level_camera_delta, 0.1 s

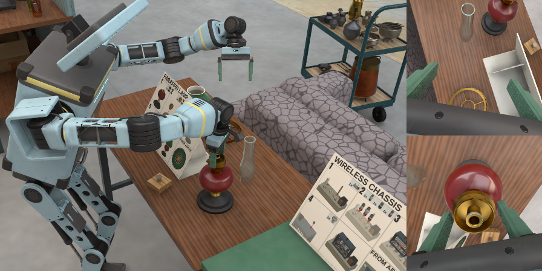R 65 1043 1285, -2 100 0, -41 -1 -91, 70. L 143 902 1625, 2 85 -53, -100 1 -3, 110. Base. Camera 1257, 1 59 81, 100 -1 0

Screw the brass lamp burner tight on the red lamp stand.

R500499500500445500500 L500500500 B500500500
